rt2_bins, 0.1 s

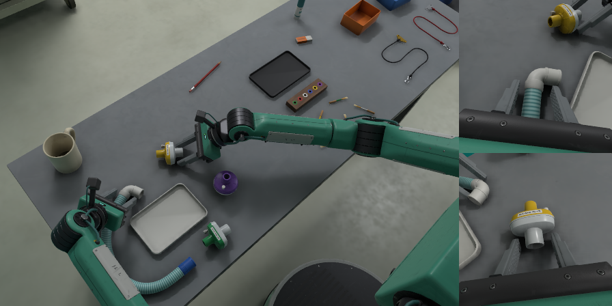R 730 153 15, 44 64 -63, 83 -56 0, 50. L 721 362 20, 29 -69 -67, -92 -39 1, 50. Camera 278 480 987, 32 -39 -86, -67 -74 8

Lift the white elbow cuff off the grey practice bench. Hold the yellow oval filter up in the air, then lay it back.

0 129 128 128 128 128 128 232 128 128 128 128 128 129 232
